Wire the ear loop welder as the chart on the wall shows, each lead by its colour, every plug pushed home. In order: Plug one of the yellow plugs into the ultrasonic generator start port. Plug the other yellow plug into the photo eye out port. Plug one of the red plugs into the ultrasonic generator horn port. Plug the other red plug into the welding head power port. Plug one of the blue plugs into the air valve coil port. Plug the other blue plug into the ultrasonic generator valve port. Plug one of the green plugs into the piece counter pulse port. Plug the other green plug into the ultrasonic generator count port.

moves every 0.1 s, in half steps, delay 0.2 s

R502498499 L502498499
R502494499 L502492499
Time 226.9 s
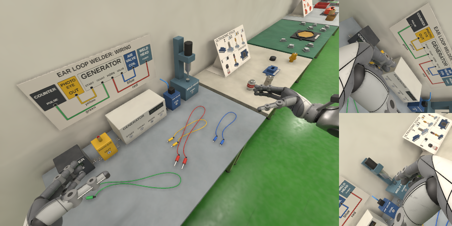C546 R577604358405517528529506596104t509490633i525612635m507613635r489613631e684649309 L447586283542514590584456467104t509510633i525388635m506387635r489387631e449640182

R502480499e498484499 L502480499e499482502
R501464498e499466498 L502466499e502468501
R501452496e499454502 L503452497e499456502
R503446497e498452508 L503444497e493448504
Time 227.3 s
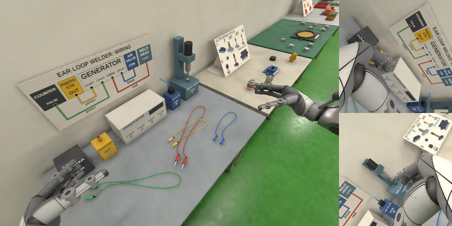C546 R577601359405517528529506596104t509490633i525612635m507613635r489613631e684648310 L447583283542514590584456467104t509510633i525388635m506387635r489387631e449638182

R502450499e498454508 L502448499e495450503
R502458501e499458502 L500456500e499458502
R502460499e498462499 L501458498e501462502
R502460499e498462499 L502458499e501462502
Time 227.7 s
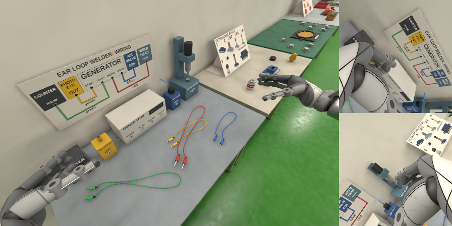C546 R577589358405517528529506596104t509490633i525612635m507613635r489613631e683635311 L447571283542514590584456467104t509510633i525388635m506387635r489387631e448625183

R502466499e502464494 L502466499e504466499
R502480499e503476490 L502480499e507480498
hold
hold
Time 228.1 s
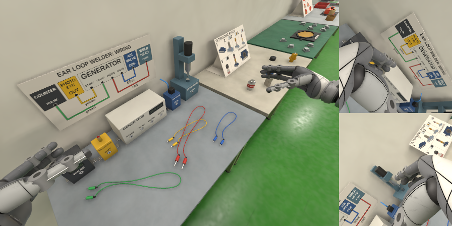C546 R577582358405517528529506596104t509490633i525612635m507613635r489613631e684629310 L447564283542514590584456467104t509510633i525388635m506387635r489387631e448619183

hold
hold
hold
B504501505
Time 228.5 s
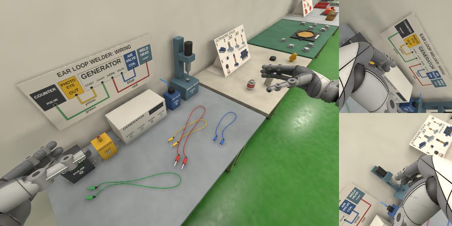C546 R577582359405517528529506596104t509490633i525612635m507613635r489613631e684628309 L447564283542514590584456467104t509510633i525388635m506387635r489387631e449618182

B513502519
B525505536
B535507550
B542509559
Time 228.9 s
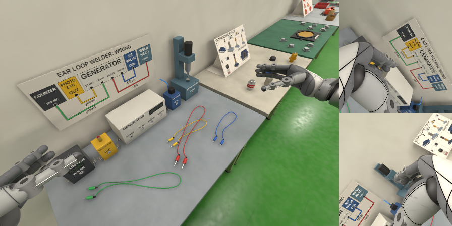C546 R570582360404516524525506597104t509490633i525612635m507613635r489613631e680628314 L443563280538514591585457471104t509510633i525388635m506387635r489387631e448618181

B545510563
B543509562
B537508555
B529506542
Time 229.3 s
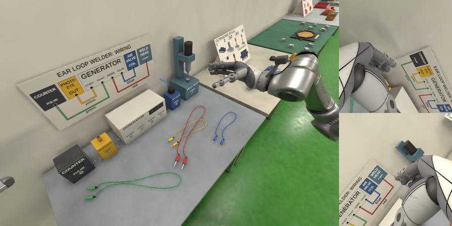C546 R528582369402517506507506600104t509490633i525612635m507613635r489613631e648628341 L418564268522514597589456487104t509510633i525388635m506387635r489387631e443618170

B518504525
hold
hold
hold
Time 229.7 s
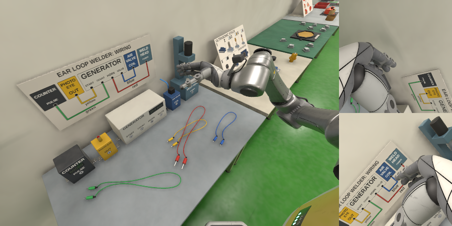C546 R504582369402517496496506600104t509490633i525612635m507613635r489613631e622627357 L405564256511514598590456496104t509510633i525388635m506387635r489387631e441618161

hold
hold
hold
hold
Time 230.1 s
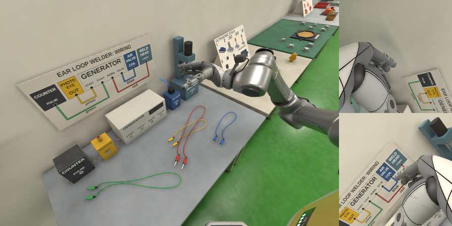C546 R505582369401517496497506600104t509490633i525612635m507613635r489613631e622627357 L407564256511514598590456496104t509510633i525388635m506387635r489387631e441618161

hold
hold
hold
hold
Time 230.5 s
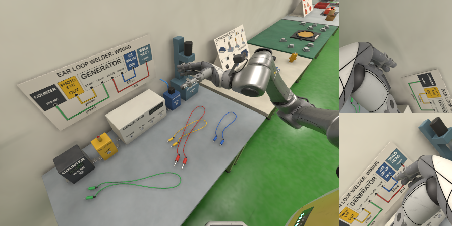C546 R505582369401517496497506600104t509490633i525612635m507613635r489613631e622627357 L406564256511514598590456496104t509510633i525388635m506387635r489387631e440618161

Ri498500500m499486499r500495501
Ri495500500m498458489r499471498
Ri493500500m500441463r499437474
Ri494500499m501454449r500440447
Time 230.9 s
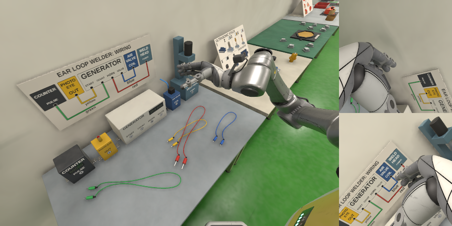C546 R505582369401517496497506600096t509490633i522612635m505592633r488602632e622628357 L406564256511514598590456496104t509510633i525388635m506387635r489387631e440618161

Rm502480461r505468450
Rr502493472
Rm500500495r500498491
Rm500500498r500500494
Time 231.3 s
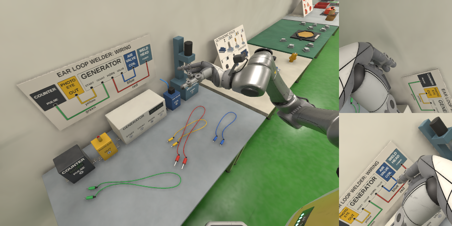C546 R505582369401517496497506600072t509490633i517608636m506547583r489543579e622628357 L406564256511514598590456496104t509510633i525388635m506387635r489387631e440618161

R502502499t501505501i499500500r500501496
R502512501501496498500t501508501i499497500
R503528505502492494500t502510501i500494500
R504550509505488489500t501510500i500491500
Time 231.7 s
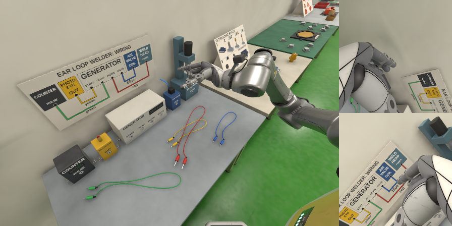C546 R505583369402517495496506600068t509493634i516607636m506547580r489543572e622628357 L406564256511514598590456496104t509510633i525388635m506387635r489387631e440618161

R501568511506484485500t501509499i500491499
R501584511506480483500t502509496i500491496
R503592513507478481500t502509493i500491492
R502596515507478481500t502509491i500491491
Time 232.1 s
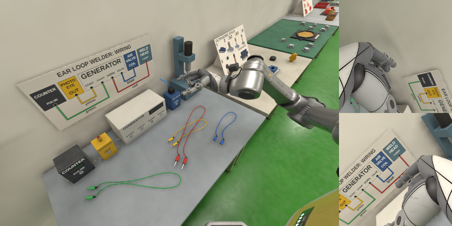C546 R505596371404526486486503599049t511506634i516595635m506547580r490543572e630626355 L406564256511514598590456496104t509510633i525388635m506387635r489387631e440618161

R500596515507478481500t502509492i500491492
R498596514506478479500t502510495i501491496
R498594514506476479500t501509498i501490498
R501596513507476479500i501490499
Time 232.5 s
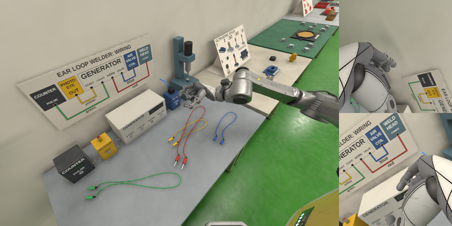C546 R504617373413540472470501595030t514519624i516582625m506547580r490543572e640619355 L406564256511514598590456496104t509510633i525388635m506387635r489387631e440618161

R500596515507478479500i501494500e486458531
R498594514507478479500t501503500i501495500e475466531
R497594512507478481500t501504500e468476529
R496592509506480483500t501505500
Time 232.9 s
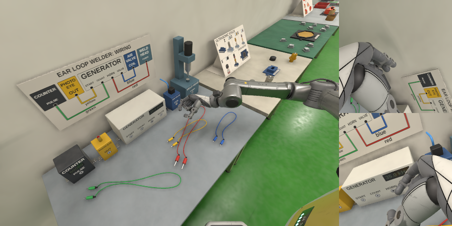C546 R504640376426555461454502589018t516526623i518572624m506547580r490543572e640608362 L406564256511514598590456496104t509510633i525388635m506387635r489387631e440618161

R491588504506484485500t500501500
R486576496504490491500t500505498i500494498m500500499r500500499
R486558490503494495500t501502500i500499500m500500501
R488538491t500504499i500497499m500500499
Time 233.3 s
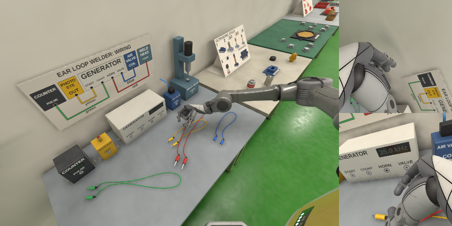C546 R502662376440565454442504581011t516530622i518568623m506547580r490543571e631610365 L406564257511514598590456496104t509510633i525388635m506387635r489387631e441618161

R493522494t500500501i500502501m500500501
R497508495r500500501
hold
R502498499
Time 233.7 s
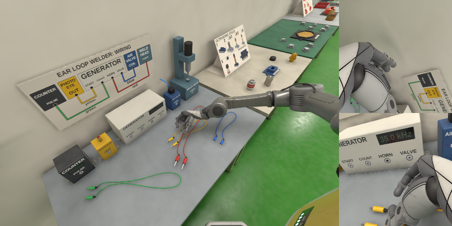C546 R500668375441566454441504581009t517532622i518568624m507547580r490543571e628613365 L406564256511514598590456496104t509510633i525388635m506387635r489387631e441618161

hold
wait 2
R502496499
hold
hold
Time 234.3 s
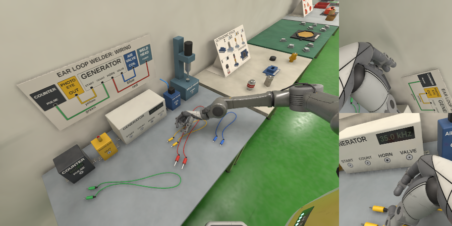C546 R500668375441566454441504581009t517532622i518569624m507547580r490543572e628613365 L406564256511514598590456496104t509510633i525388635m506387635r489387631e441618161

R493504494501500498500
R484512490502500494500
R470520482501500490500
R460526477501500488500
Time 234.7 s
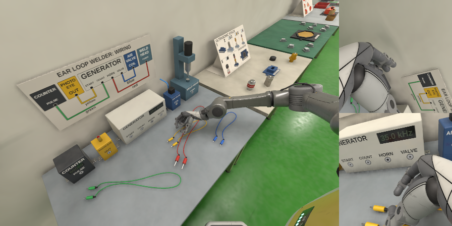C546 R499669374442567454441505581009t517532622i518569624m507547580r490543572e627613365 L406564256511514598590456496104t509510633i525388635m506387635r489387631e441618161

R462530480503500488500
R469530484504500491500
R483526487502500494500
R492522492501500496500t501502500i500498500
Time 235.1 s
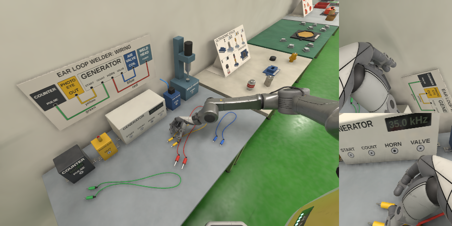C546 R491675370447572454442508581009t517532622i518569624m507547580r490543572e618617365 L406564256511514598590456496104t509510633i525388635m506387635r489387631e440618161

R499516498i500498499
R498508499t501507498i501494497m500500498r500500498
R495502505t501503500i500497500m500501500r500500499
R493500513t500504499i500497499m500500499
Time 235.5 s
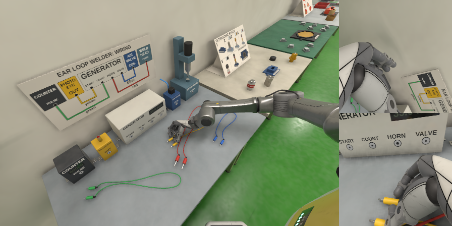C546 R489680369449573455442509581007t517534622i519567623m507547580r490543572e614621364 L406564256511514598590456496104t509510633i525388635m506387635r489387631e441618161

R493502513505500503500t500499501i499501502m500500501r500500501
R496504509509500506500i500500501
R498502506507500506500
hold
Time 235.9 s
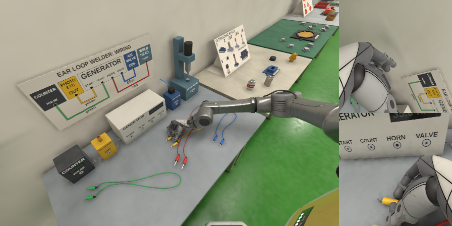C546 R487681371448574457441506581002t518537622i518565624m507547579r490543571e612621365 L406564256511514598590456496104t509510633i525388635m506387635r489387631e441618161

hold
Rt500502500i500498500
Rt501505500i500495500
Rt501505500i500495500
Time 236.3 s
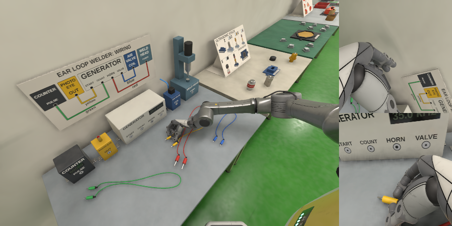C546 R487681372447574458441504581003t517537622i519565624m507547580r490543571e612622364 L406564256511514598590456496104t509510633i525388635m506387635r489387631e441618161

Rt500501499i500498499
Rt501507497i502492496m500500499r500500499
Rt501513495i502487493m500500497r500500497
Rt502516494i503484492m500500496
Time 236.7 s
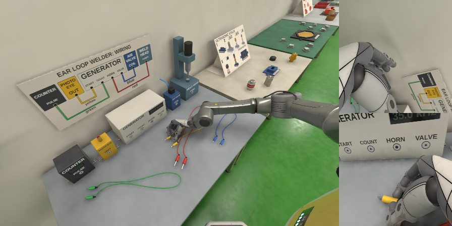C546 R487681372447574458441504581000t518539622i519563624m507547580r490543571e612622364 L406564256511514598590456496104t509510633i525388635m506387635r489387631e441618161

Rt502515494m500500496r500500497
Rt502515494m500500497r500500497
Rt501511496i500490495m500500497r500500497
Rt501507498i499494497m500500497r500500497
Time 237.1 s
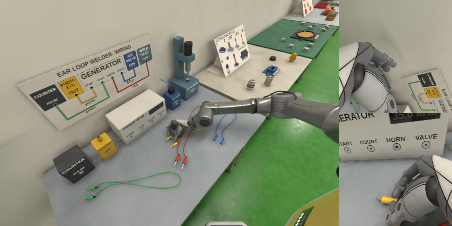C546 R487681372447574458441504581000t518540622i521561624m507547575r490543568e612622364 L406564256511514598590456496104t509510633i525388635m506387635r489387631e441618161

Rt501507498m500500497r500501497
R502494499t501507498m500500497r500501497
R501488498t501508497m500500497r500501497
R499478498498504499500
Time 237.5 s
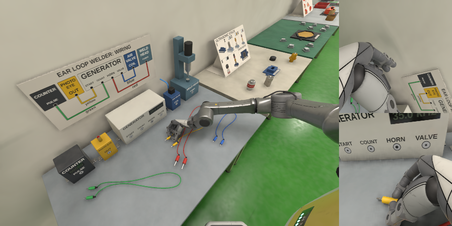C546 R487681372447574458441504581000t518540623i519561624m507547571r490544563e613621364 L406564256511514598590456496104t509510633i525388635m506387635r489387631e441618161

R495470497496508499500t501508497i501492496m500501498r499501498
R490468491494514498500t501509497
R483466487490520499500t501509497m500502499r500502499
R477468484488526499500t501510496i502490495
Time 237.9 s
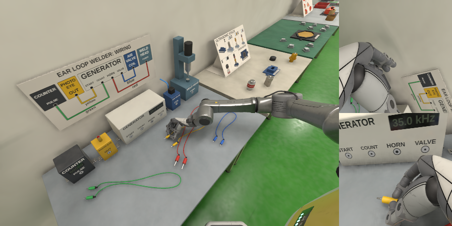C546 R486676371445573459445506583000t518540622i519561624m507547568r489545561e613622364 L406564256511514598590456496104t509510633i525388635m506387635r489387631e441618161

R473472483486530496500t501512495i502489494
R473472485486532496500t501513495i502488494
R473472483486532496500t501515494i502486493
R474472481486532496500t502515494i503486492
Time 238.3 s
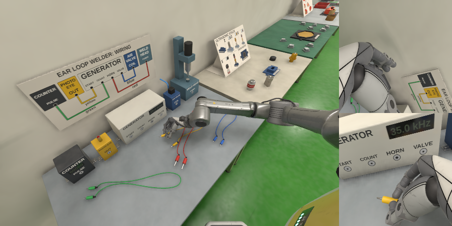C546 R480670368439570463463515592000t518540622i519561624m507549567r489547560e609628359 L406564256511514598590456496104t509510633i525388635m506387635r489387631e441618161

R472472482486532496500t501515494
R472472482485532496500t501515494
R470474480486532496500t501515494
R470482480488534497500t501515494
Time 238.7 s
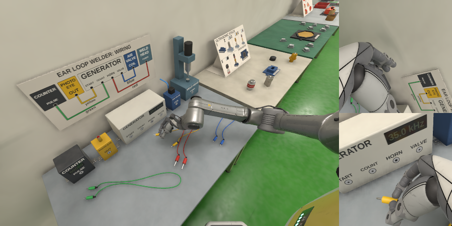C546 R474664365432568471487527595000t518540622i520561624m507549568r489547560e600635355 L406564256511514598590456496104t509510633i525388635m506387635r489387631e441618161

R469488477490534499500t502515494i502485492
R467496475492534500500t502515494e435488504
R465504474494534498500t502515494e431446544
R467508477496536499500t502515494e424426553
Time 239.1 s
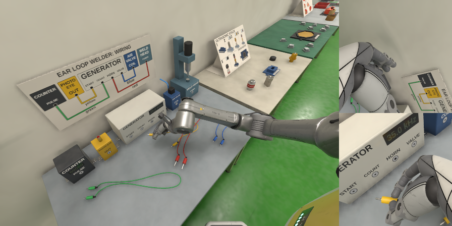C546 R467661361427566483511536593000t518541623i522561624m507549568r489547560e588639350 L406564256511514598590456496104t509510633i525388635m506387635r489387631e441618161

R468510479496536499500t502515493e419432535
R468510479494536498500e414448515
R468510479494534498500e412462496
R466510481496534499500e416474482
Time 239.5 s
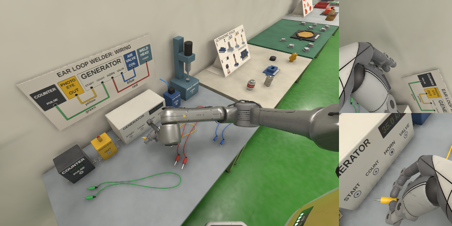C546 R458664356425566504539539583000t518541623i523561624m507549568r489547560e568624358 L406564256511514598590456496104t509510633i525388635m506387635r489387631e440618161

R466512487497532497500e420480475
R466518497497528497500e430480476
R466520510496522499500e438476478
R471522517498516499500e448472485
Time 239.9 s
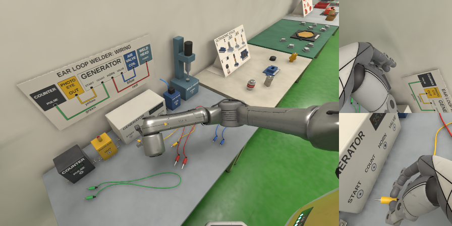C546 R451667354428567518556541572000t518541623i523561624m507549568r489547560e555620355 L406564256511514598590456496104t509510633i525388635m506387635r489387631e440618161

R477520523499512498500e457472489
R485512519e469478492
R491506512498504499500e481486495
Re489494495
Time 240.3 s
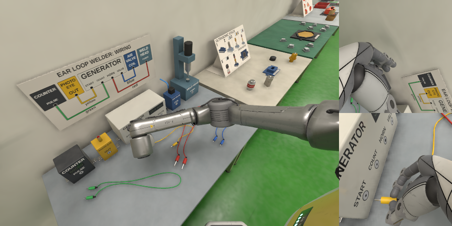C546 R444672358432568526565541564000t518541623i523561624m507549568r489547560e544615352 L406564256511514598590456496104t509510633i525388635m506387635r489387631e440618161

Rt504511495i498489494
R502498501t504507497i497493496
Rt504507497
Rt504507497i500493497
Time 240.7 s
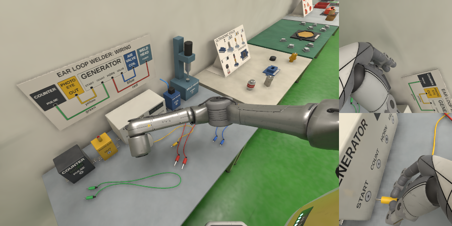C546 R443672359432569526566541563000t518541622i521561624m507549568r489547560e541613351 L406564256511514598590456496104t509510633i525388635m506387635r489387631e440618161

Rt504507497
R502496501t504507497i501494497
R499496504t504507497e492492500
R496498507t504507498e487484501
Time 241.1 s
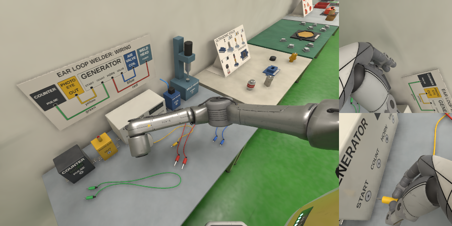C546 R443673359432569526566541563000t518540622i519561624m507549568r489547560e541613351 L406564256511514598590456496104t509510633i525388635m506387635r489387631e441618161

R493498513t504507498i501493497e485482500
R492496514t504507498e484480500
R491496512t504508497e484482498
R493498511t504508497e485486496
